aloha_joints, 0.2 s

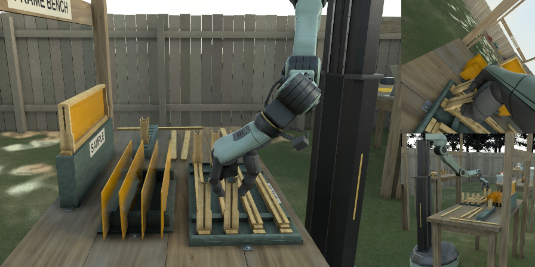R joints -55 45 49 -40 -93 64, 561 471 112, -6 -24 -97, 96 -28 1, 15, tips 18 33 148, 20 80 150, 9 54 76, -13 52 67. Torso joints 704. Base. Camera 851 1151 440, -29 -92 -26, -95 30 0
[-0.968, 0.789, 0.852, -0.694, -1.624, 1.126, 0.13, 0.018, 0.033, 0.148, 0.020, 0.080, 0.150, 0.009, 0.054, 0.076, -0.013, 0.052, 0.067, 0.704, 0.000, 0.000, 0.000]

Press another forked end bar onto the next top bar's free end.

[-0.968, 0.787, 0.903, -0.695, -1.661, 1.096, 0.24, 0.019, 0.023, 0.148, 0.019, 0.089, 0.150, 0.008, 0.053, 0.083, -0.013, 0.049, 0.075, 0.705, 0.000, 0.000, 0.000]
